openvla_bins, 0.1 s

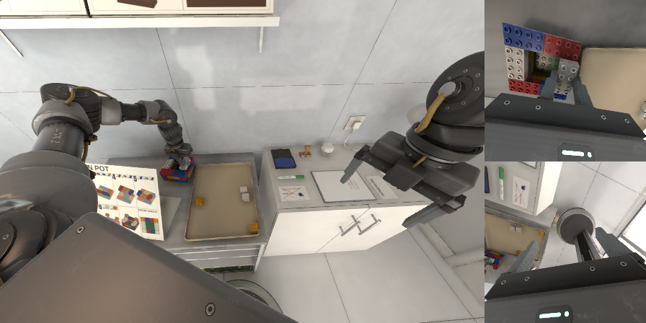R 263 70 319, 0 69 73, 60 58 -55, 110. L -291 6 814, 1 64 76, 99 10 -10, 30. Base. Camera 685, 0 -68 -73

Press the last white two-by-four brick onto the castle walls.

128 128 128 128 128 128 255 128 129 128 130 128 128 45 128 128 128
